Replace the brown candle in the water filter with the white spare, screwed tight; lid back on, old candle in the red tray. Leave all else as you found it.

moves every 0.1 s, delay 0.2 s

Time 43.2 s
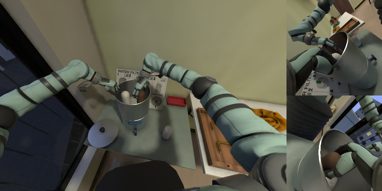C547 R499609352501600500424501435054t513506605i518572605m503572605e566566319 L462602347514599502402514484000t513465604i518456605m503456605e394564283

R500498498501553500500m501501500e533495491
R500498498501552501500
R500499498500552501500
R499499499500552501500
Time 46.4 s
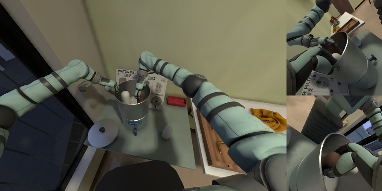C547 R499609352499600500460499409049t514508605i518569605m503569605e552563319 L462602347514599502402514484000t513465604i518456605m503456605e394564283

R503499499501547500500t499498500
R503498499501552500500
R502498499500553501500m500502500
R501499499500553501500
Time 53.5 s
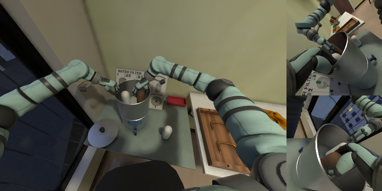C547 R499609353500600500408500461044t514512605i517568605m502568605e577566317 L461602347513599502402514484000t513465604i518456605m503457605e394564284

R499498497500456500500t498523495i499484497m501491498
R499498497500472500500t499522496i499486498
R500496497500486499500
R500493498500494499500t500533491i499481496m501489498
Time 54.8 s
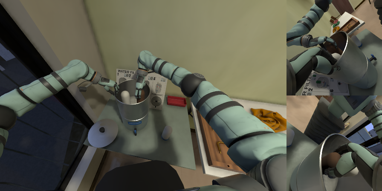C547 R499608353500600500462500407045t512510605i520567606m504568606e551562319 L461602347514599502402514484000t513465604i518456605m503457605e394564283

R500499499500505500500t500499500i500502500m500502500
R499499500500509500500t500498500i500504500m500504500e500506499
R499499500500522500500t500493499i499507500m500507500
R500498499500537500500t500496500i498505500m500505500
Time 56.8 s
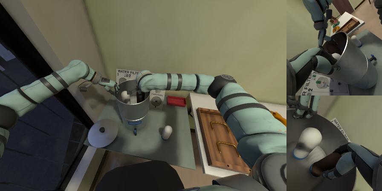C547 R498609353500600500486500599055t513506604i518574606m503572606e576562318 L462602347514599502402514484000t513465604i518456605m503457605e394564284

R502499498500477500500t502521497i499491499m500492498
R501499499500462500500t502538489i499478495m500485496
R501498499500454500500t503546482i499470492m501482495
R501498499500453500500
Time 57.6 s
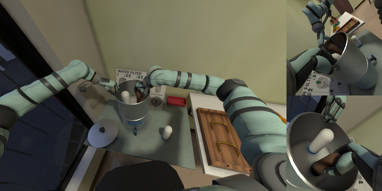C547 R498609353501600500421501562043t515512605i518568605m503569605e586564315 L461602348513599502402514484000t513465604i518456605m503457605e394564284

R499498500500453501500t498531491i500481496m502487497
R499498500500452501500t496523495i500487498m502489498
R499498499500453500500t497518497i499491499m501491498
R499499498500453500500t498515497i500494499m501492498
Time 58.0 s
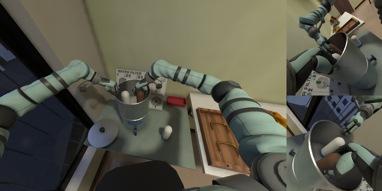C547 R498609353501600500400501495044t514511605i518567605m503568606e581567316 L462602348513599502402514484000t514465604i518456605m503457605e394564284

R499499499499452500500t499517497i500493499m501491498
R499498499499453500500t501527494i499487498m501488497
R499498498500462501500t503540487i499477494m501483495
R500498498500474500500t505547481i498471492m501479494 Lt504462474m502518488
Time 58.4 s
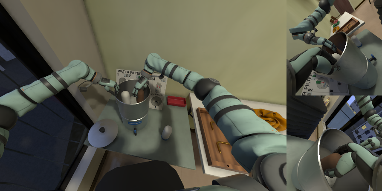C547 R498609353501600500428500431045t511510604i519567605m503569606e563566319 L462602347513599502402514484000t514465604i518456605m503457605e394564284

R501496498500486500500t506547480i498471491
R501494498t506548480m500478493
R501494498t506544483i499474493m500480494
Rt505537488i499479495m501483496
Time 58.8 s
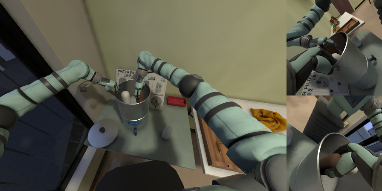C547 R498608353500600500462500408043t511511604i518566605m504569606e549563319 L462602347514599502402514484000t513465604i518456605m503457605e394564284

Rt504530492i499484497m502486497
Rt503522496i499490499m501489498
Rt502515498i499494499m501491498
R501496498t502513498i499495499
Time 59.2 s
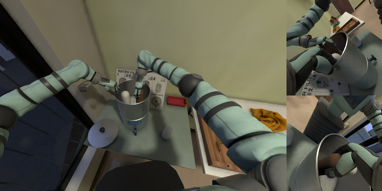C547 R498608353500600500462500407044t511511604i518566605m503569606e549562319 L462602347514599502402514484000t513465604i518456605m503457605e394564283

R501494498t501516498i499493499m501490498
R501489498501501500500t502525495i499487498m501488497
R501483497500503500500t503537490i499479496m501484496
R501474498500507500500t504546482i499472492m501480494
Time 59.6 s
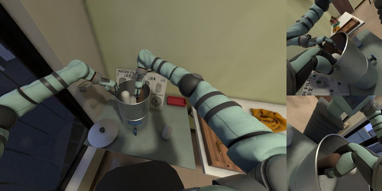C547 R498607353500600500462500407045t513510604i518567605m503568606e549562319 L462602347514599502402514484000t513465604i518456605m503457605e394564283

R501466498500512500500t505548479i499470491m501478493
R501460498500515500500
R502456498500517500500t505546480i498472491m501479493
R502455498500518500500t504542484i497475493m500481495e513486501
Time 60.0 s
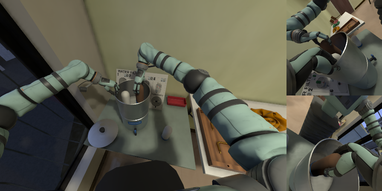C547 R498597353500600500453500412043t513512605i519566605m503568606e553557320 L462602347514599502402514484000t513465604i518456605m503457605e394564283

R502454499500519500500t503535489i497480496m500484496e512485500
R505458501500519501500t502528493i498485497m500487497e515481499
R510462503500518501500t501520496i498490499m501489498e516481498
R519470507499518500500t500514498i499493499m501491498
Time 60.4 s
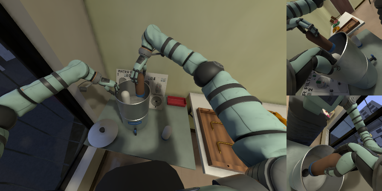C547 R498577353501600500430501428043t513512605i519566605m503569606e561549321 L462602347514599502402514484000t513465604i518456605m503457605e394564283

R527479512499519500500t500513498i499495499m501492498
R533488516500519500500t500517497i499492499m501490498
R537496517500518500500t501529493i499485497m501486496
R539501518500518500500t503542485i499474494m501481495
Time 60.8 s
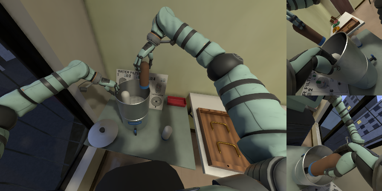C547 R506565357500600500413500451045t513510605i518567605m503569606e570543320 L462602347514599502402514484000t513465604i518456605m503457605e394564284

R538505518501518500500t505548479i499470491m501478493
R536510517501519500500
R535515516500519500500
R534519516500518500500t504545482i499473493m502480494
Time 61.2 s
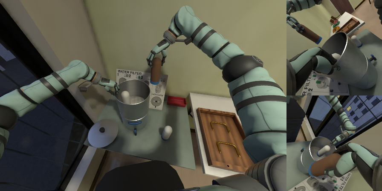C547 R522566366500600500403500477043t513511604i518566605m503568606e582544317 L462602347514599502402514484000t513465604i518456605m503457605e394564283

R533522515500518500500t503538487i499478495m502483496
R532523515501519500500t501531491i498483496m501485496
R532523515501519499500t500523495i498488498m501488497
R532523515500518499500t500517497i498493499m501490498
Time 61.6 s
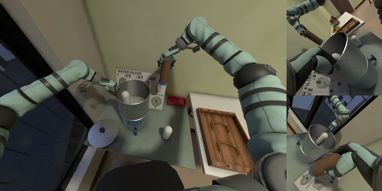C547 R537575373500600499400500505043t513511605i519566605m503568606e593549313 L462602347514599502402514484000t513465604i518456605m503457605e394564283

R532523515500518500500t500513498i499495499m501492498
R532523515501519500500t500515498i499494499m501491498
R532523514501519500500t501524495i499488498m501488497e510506494
R532523514500519500500t503537489i499479496m501483496
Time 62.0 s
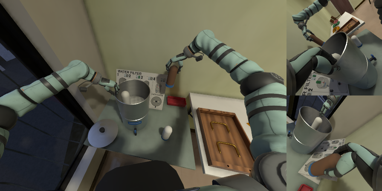C547 R551586381500600499406500533045t513510604i518567605m503569606e599554309 L461602347514599502402514484000t513465604i518456605m503457605e394564283

R532522515500519499500t505548479i499471491m501478493
R531523515501518499500t505548479
R530523515501518500500i498471491
R527525513501519500500t505546481i498473492
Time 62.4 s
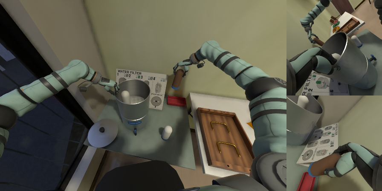C547 R565597388500600499419500559043t513511604i519566605m504568606e603557306 L461602347513599502402514484000t513465604i518456605m503457605e394564283

R523527511501519499500t504541485i498477494m500481495
R517532508500518499500t503534490i498482496m500484496
R511536505500518500500t502526494i498487498m501487497
R506539503500519500500t501518497i498492499m501490498
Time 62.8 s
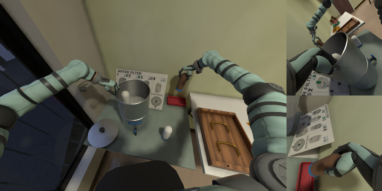C547 R578609395500600500439500579043t513511605i519566605m504568606e604562305 L461602347513599502402514484000t513465604i518456605m503457605e394564283

R503540501501519500500t500514498i499495499m501491498
R502538500501518500500t500514498
R501536499500516500500t501521497i499491499m501489498
R500528499500513499500t502534491i499482497m501485496e488510505
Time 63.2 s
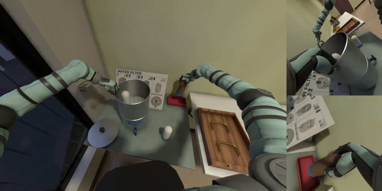C547 R582626397500600500464500593045t513510605i518567605m503568606e602568304 L462602347513599502402514484000t513465604i518456605m503457605e394564283

R499519499501509499500t504547480i499472492m501479493e490506506
R499509499501505500500t505548479i499471491m501478493
Ri499471491
Rt504546480
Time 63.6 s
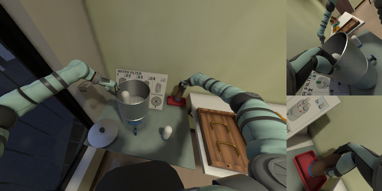C547 R583640397500600500483500599043t513511605i518566605m503568606e599573305 L462602347513599502402514484000t513465604i518456605m503457605e394564283

Rt503542483i498475493m501480494
Rt502535488i497480495m501483495
Rt501528493i498485498m501486497
Rt500520496i499491499m502489498
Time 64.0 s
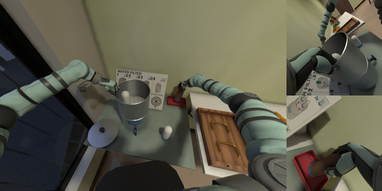C547 R583641397500600500484500599043t513512605i519566605m503569606e599573306 L461602347513599502402514484000t513465604i518456605m503457605e394564283

R498497498t500515498i499494500m502491498
Rt499512498i499495499m501491498
Rt500516498i499493499m501490498
Rt501526495i499486498m501486497
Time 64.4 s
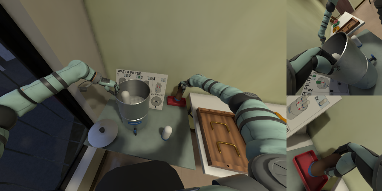C547 R583641397500600500484500599045t513511605i518567606m504569606e599573306 L462602347513599502402514484000t513465604i518456605m503457605e394564283

Rt503541486i499477494m501481494
R499498498t505549479i499471491m501478493
R499503498
R499510497
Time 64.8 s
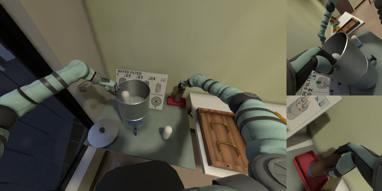C547 R583641397500600500484500599044t513511605i518566605m504568606e599573306 L462602347513599502402514484000t513465604i518456605m503457605e394564283

R498517497t505545481i499474492m500479494
R497521498t503539486i499478495m500482495
R498517498t502532491i498483497m501485496
R499511498t501524495i498488498m501487497
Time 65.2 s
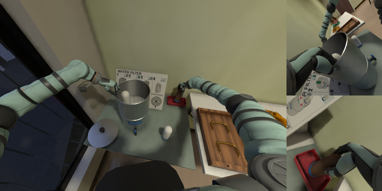C547 R582646397500600500484500599043t513512605i518566605m503569606e596576306 L461602347513599502402514484000t513465604i518456605m503457605e394564284

R500505498t501516497i498493499m501490498
R499503498t500510499i499496500m501493499
Rt500503500i500499500m500498500
R499499498t500501500i501500500m500501500
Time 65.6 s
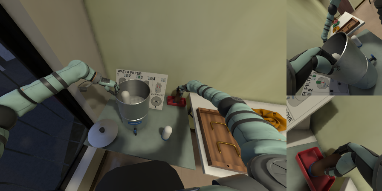C547 R582653397500600500484500599044t513511605i518566606m503569606e592581306 L462602347513599502402514484000t513465604i518456605m503457605e394564283

Rt500501500i501501500m500502500
Rt500500499i500502500m500502500
Rt500499500i500503500m500503500
Rt500493500i499507500m500506500
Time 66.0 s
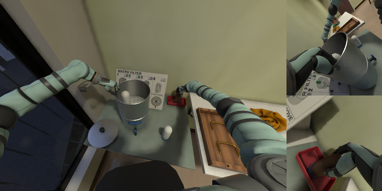C547 R582654397500600500484500599048t513509605i518568606m503570606e591582307 L462602347513599502402514484000t513465604i518456605m503457605e394564284

Rt500488499i500511499m500510499
Rt500492500i500508500m500507499
Rt500497500i500503500m501502499
R500496497t500501500i500499500m501498500
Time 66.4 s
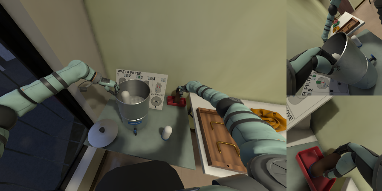C547 R582654397500600500484500599060t513503604i518575606m503577606e591582307 L462602347513599502402514484000t513465604i518456605m503457605e394564284

R500493497t500502500
R499486498t500502500m500498500
R499478498
R498470494500498500500
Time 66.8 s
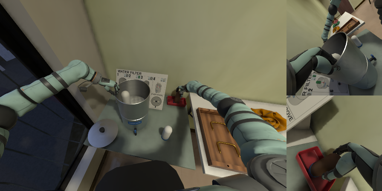C547 R582653397500600500484500599065t513500604i518577605m504578605e592581306 L462602347513599502402514484000t513465604i518456605m503457605e394564284

R495465489500496500500
R490468478500491500500
R485475466499487500500e530479483
R481484457499484500500e528482481
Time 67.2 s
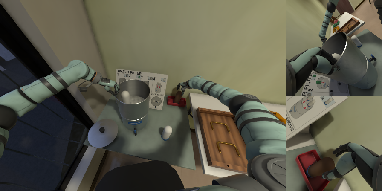C547 R581642395500600500482500598063t513501604i518577605m504577605e601574304 L462602347513599502402514484000t513465604i518456605m503457605e394564283

R478492452499482501500e525487479
R476497450500482501500
R476499450499482501500
R476499450499482500500
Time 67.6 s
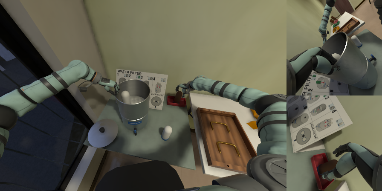C547 R574635379501600501460500592063t513501604i518577605m504577605e614565295 L461602347513599502402514484000t513465604i518456605m503457605e394564284

R476499449499482500500
R476499450499482501500
R476499450499482501500
R476499449499481500500
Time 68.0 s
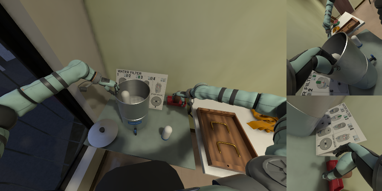C547 R564635358501600501437500578063t513501604i518577605m504577605e621562287 L461602348513599502402514484000t513465604i518456605m503457605e394564284

R476499449499481500500
R476500450499482501500
R477499451499483501500
R480499457499485500500
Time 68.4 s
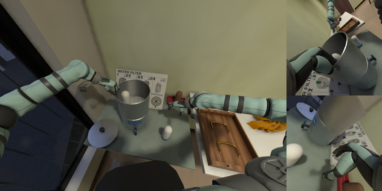C547 R553635336501600501419500558063t513501604i518577605m504577605e625560282 L461602348513599502402514484000t513465604i518456605m503457605e394564284

R484499467500488500500
R489499479500492501500
R495499490
R499499497499499500500
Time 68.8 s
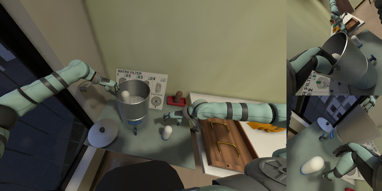C547 R545635319501600501408500539063t513501604i518577605m504577605e626560280 L461602348513599502402514484000t513465604i518456605m503457605e394564284

Lt503462473
hold
hold
hold
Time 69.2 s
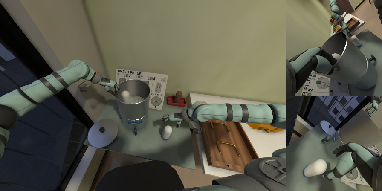C547 R544635316500600500407500536063t513501604i518577605m504577605e626560280 L461602348513599502402514484000t513465604i518456605m503457605e394564284

hold
R500500500
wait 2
R499499498
R499503498
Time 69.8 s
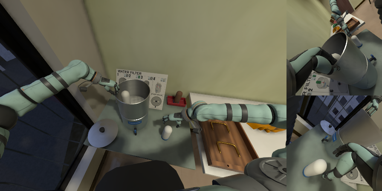C547 R544635317500600500407500536063t513501604i518577605m504577605e626560280 L461602348513599502402514484000t513465604i518456605m503457605e394564284

R499509499
R499518499
R499525499
R499527498
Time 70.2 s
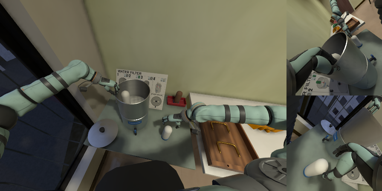C547 R544639317500600500407500536063t513501604i518577605m504577605e625562281 L461602348513599502402514484000t513465604i518456605m503457605e394564284

R499525498
R500522499
R500517499t500504500i500497500m500497500
R500511499t500509500i500491500m500492500
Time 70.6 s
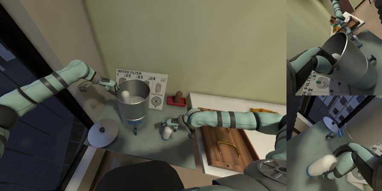C547 R544651317500600500407500536063t513501604i518577605m504577605e623571281 L461602348513599502402514484000t513465604i518456605m503457605e394564284

R500506499t500505500i500496500m500495500
Rt500513500i499492500m500496500
Rt502529494i499482497m500490498
Rt504544485i499471493m500484496
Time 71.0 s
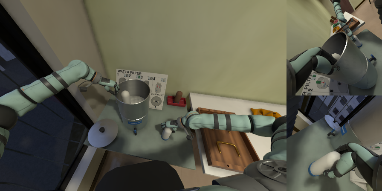C547 R544656317500600500407500536051t513508604i518571605m504571605e622575281 L461602348513599502402514484000t513465604i518456605m503457605e394564284

Rt505544482i499468491m500484496
Rt505545481i499466490m501482496
hold
R499496499t503539485i500471493m501484497
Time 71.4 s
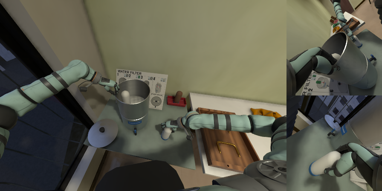C547 R544656317500600500407500536044t513513604i517570605m503569605e622575281 L461602348513599502402514484000t513465604i518456605m503457605e394564284

R500489499t502533489i501476495m501488497
R500482499t501525494i501481497m501490498
R499471500500501500500t500517497i500486499m501493499
R498460503t500512498i499490499m500495499
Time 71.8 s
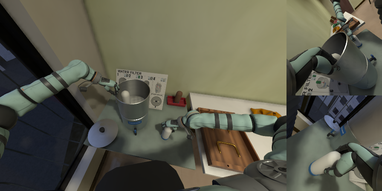C547 R544653317500600500407500536045t513512605i518570605m503569605e622574281 L461602348513599502402514484000t513465604i518456605m503457605e394564284

R497453508500501500500t500509499i499492500m500496500
R497450512500502500500
R496450515500502500500t501517498i499488499m500495499
R495451517500502500500t502531492i499479496m501490497
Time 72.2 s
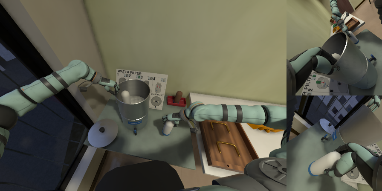C547 R543636320500600500407500538046t513510605i518569605m503569606e624564282 L461602348513599502402514484000t513465604i518456605m503457605e394564284

R493451517500502500500t504545482i499470491m501485495
R491450516500502500500t505548480i499467490m501484496
R489450513500502500500t505546481
R486450511t505541484i497472492m500485496
